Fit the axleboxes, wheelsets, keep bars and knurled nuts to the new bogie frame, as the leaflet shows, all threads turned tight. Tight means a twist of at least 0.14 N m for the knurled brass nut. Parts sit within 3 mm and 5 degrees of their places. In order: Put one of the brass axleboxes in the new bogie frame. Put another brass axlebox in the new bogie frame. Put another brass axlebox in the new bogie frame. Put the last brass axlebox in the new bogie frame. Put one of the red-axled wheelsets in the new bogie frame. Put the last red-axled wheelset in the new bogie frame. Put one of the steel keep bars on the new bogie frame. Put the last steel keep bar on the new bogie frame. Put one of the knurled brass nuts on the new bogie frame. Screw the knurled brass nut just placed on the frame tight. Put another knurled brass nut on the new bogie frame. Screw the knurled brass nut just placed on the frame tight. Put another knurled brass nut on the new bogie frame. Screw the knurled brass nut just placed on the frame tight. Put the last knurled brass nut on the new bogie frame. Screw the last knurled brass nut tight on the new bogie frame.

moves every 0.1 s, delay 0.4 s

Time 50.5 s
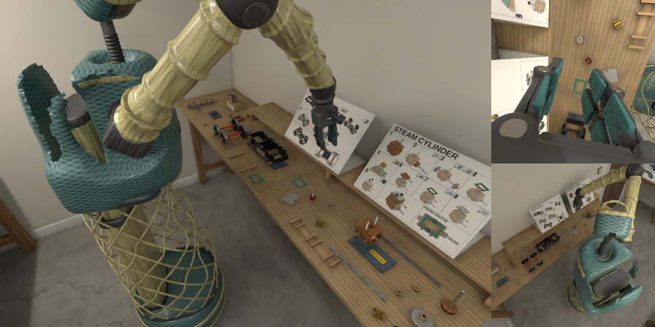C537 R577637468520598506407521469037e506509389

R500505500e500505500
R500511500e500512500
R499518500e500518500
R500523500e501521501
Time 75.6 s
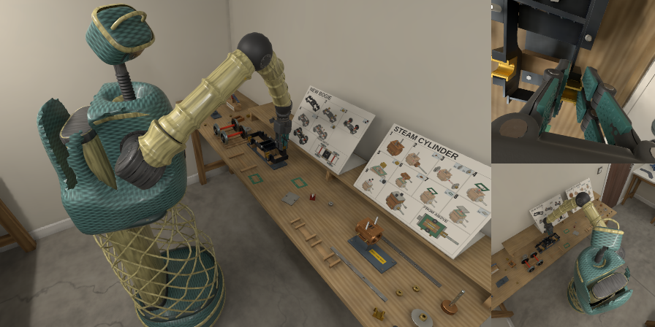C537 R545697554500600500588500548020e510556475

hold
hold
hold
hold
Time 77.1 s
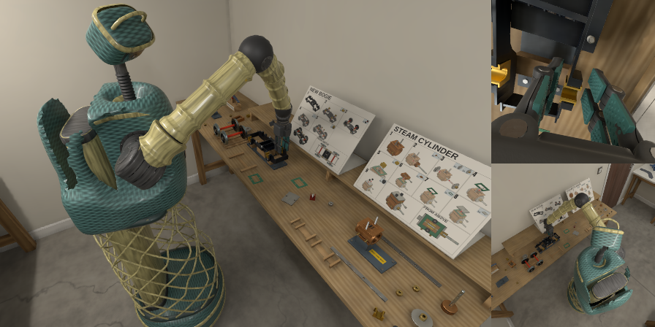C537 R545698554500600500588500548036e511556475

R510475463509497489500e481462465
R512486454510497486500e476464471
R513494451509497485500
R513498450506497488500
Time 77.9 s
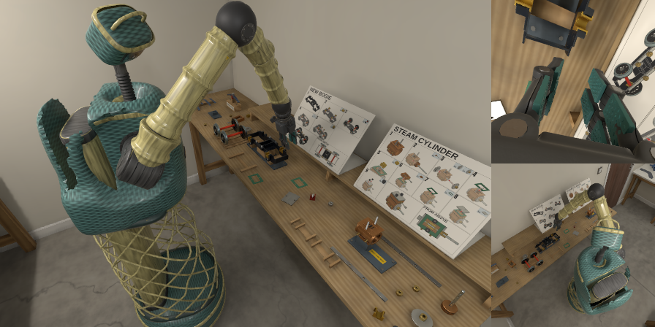C537 R553678528525595520580468551036e495529456

R513500447495498498500e502496473
R512500448495498498500
R512500448495497499500
R513500447495497499500
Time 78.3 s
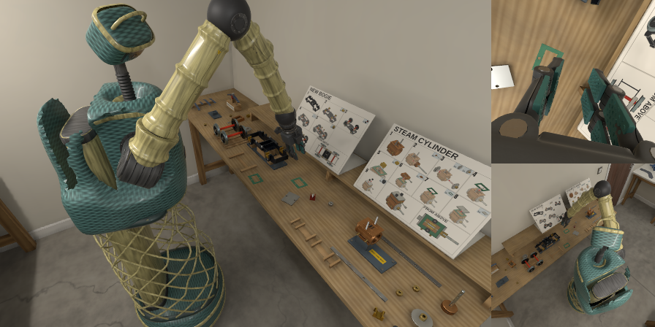C537 R559678504530594518576465555036e493525445

R513500446495497499500e502499470
R513500447495497499500e502500468
R513499448495497498500e501501468
R513499447494498498500e500502467
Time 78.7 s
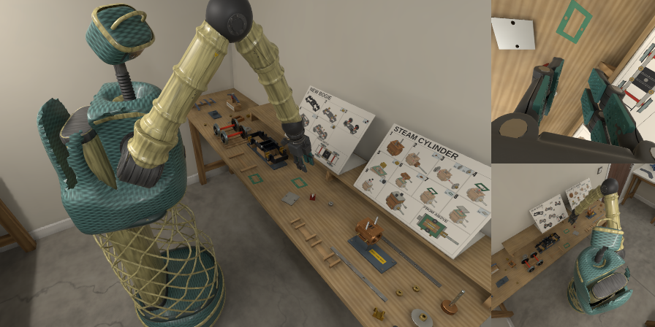C537 R565678480531594513572467561036e494524431

R513499447494498499500e500503467
R513500447495497499500e499504466
R512500446495497499500
R512500448495497500500
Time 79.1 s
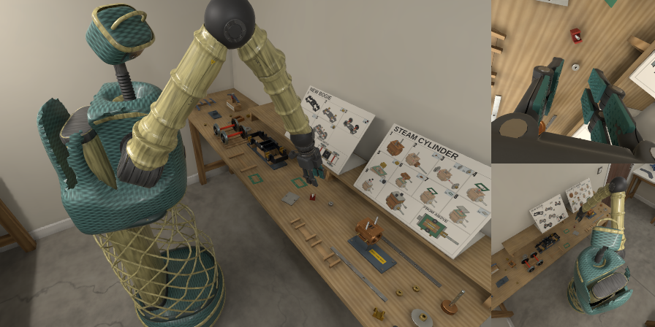C537 R571678457533594508569470566037e495524415

R513499448495497500500e498507463
R513500447494497499500e497508463
R513499448494497499500e496509464
R512499448495497500500
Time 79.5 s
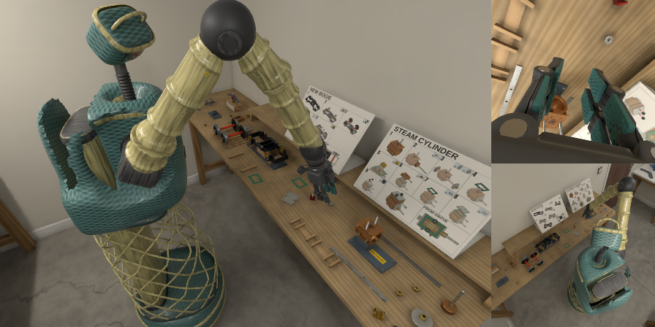C537 R577678433534594503565474572037e495527397

R512499447495498500500
R512500447495498500500e494512467
R513500447495497500500e493515464
R512500448496497500500e492515466
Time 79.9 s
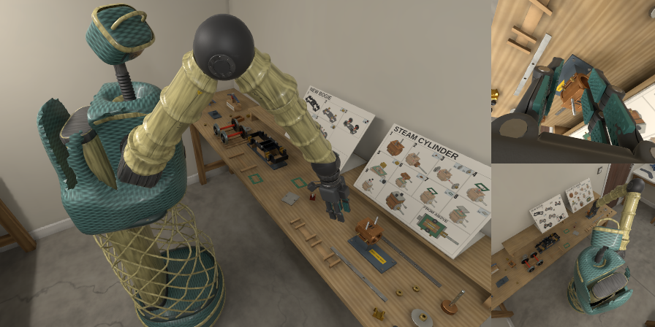C537 R584678410534594498561479577037e493532379

R512499448495498500500e493515469
R513500448495498501500
R513503448496497502500
R512508449499497507500e497534460
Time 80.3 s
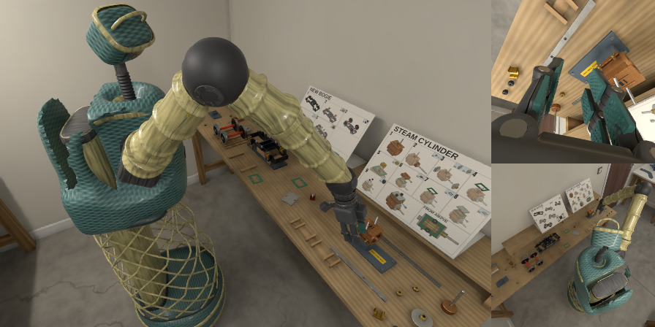C537 R590678386534594494557484580037e490538363

R510513452501498513500e501545457
R508521456503498516500e509549465
R508528464505498517500e518548478
R506534475505498515500e523544489
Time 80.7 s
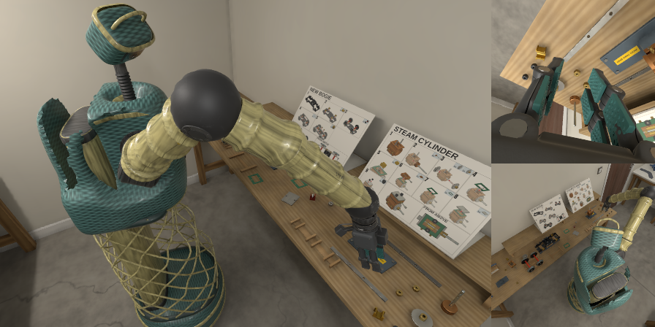C537 R596680363530595491554491583037e487549346

R503537486504498511500e523538496
R500533494502499506500e516527499
R499524500e510517500
R499511503
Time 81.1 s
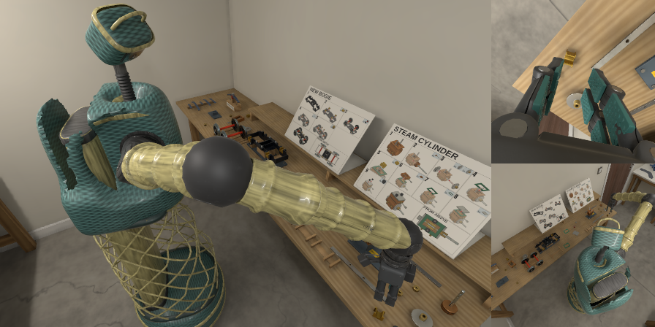C537 R600692346505600498553499585037e494571335

R499501505499499499500
hold
hold
hold
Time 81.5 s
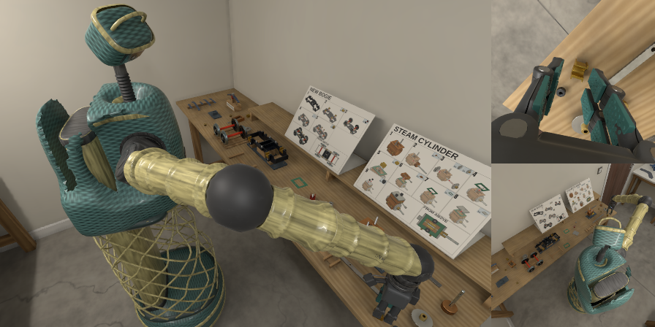C537 R600704343499600501552500585037e500578336

hold
R499502500
hold
hold
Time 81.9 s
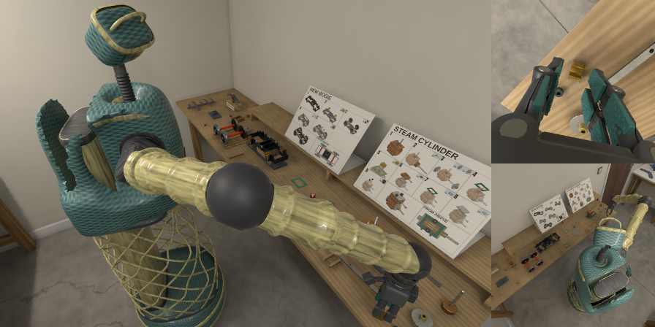C537 R600703345500600500551500586036e500577336

hold
R500510500500501500500
R501516504500502500500
R501518506500502500500
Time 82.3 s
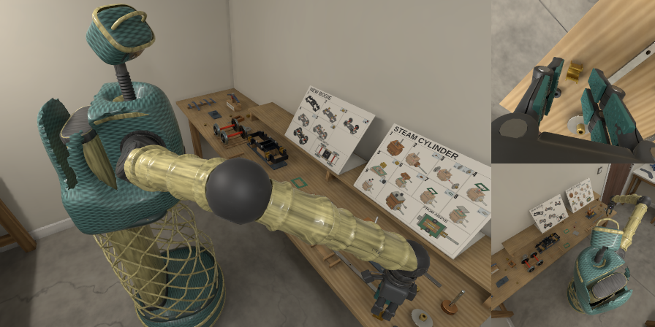C537 R600703345500600500551500586037e500579336

R500517505
R499513504
R500510503
R500505502
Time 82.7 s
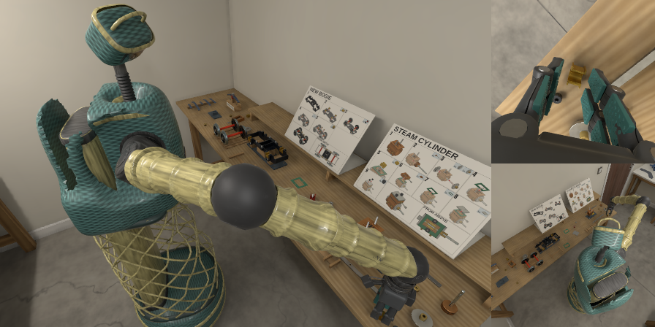C537 R600710345500600500553500585037e503581337

hold
hold
hold
hold
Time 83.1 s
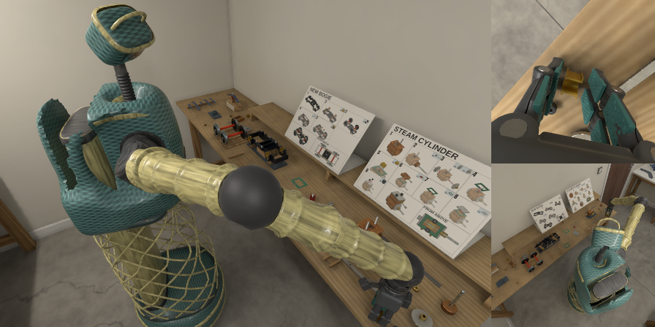C537 R600715346500600500553500585036e505583338

R499499500
R500498502
R500497502e499502498
hold
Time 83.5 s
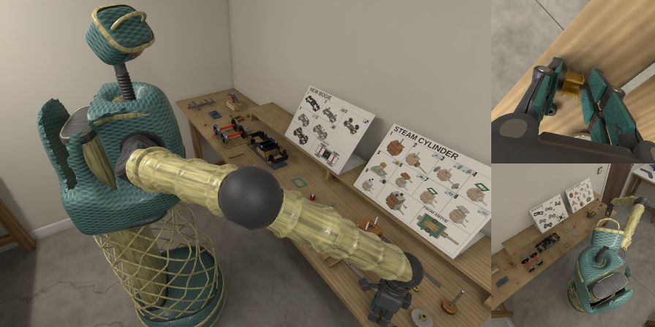C537 R600715346500600500553500585037e505584338

hold
hold
hold
R499499500500500500464
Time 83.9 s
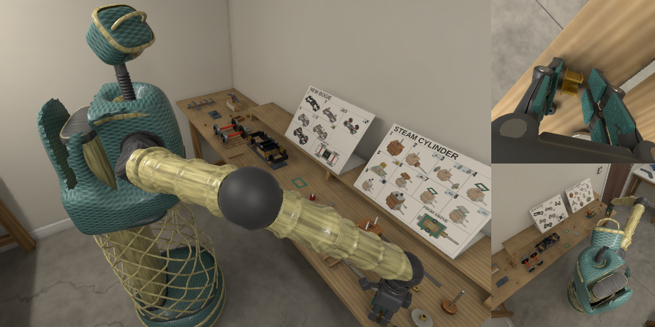C537 R600714346500600500553500585036e504584337

hold
R500499502
R500499502
hold
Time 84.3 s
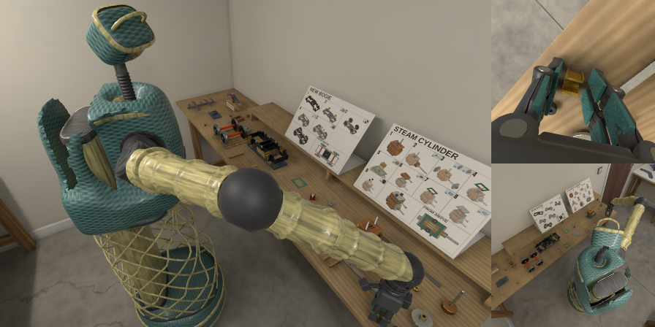C537 R600714346500600500553500585033e504584337

hold
R499488500
R499475501
R499462504498497497500e484478496
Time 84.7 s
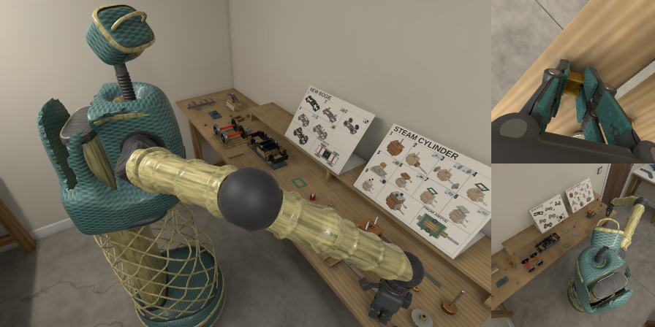C537 R600714346500600500553500585020e504584337

R498455507497493494500
R497455511495491490500
R496460517493491487500e476463502
R494465523493491487500
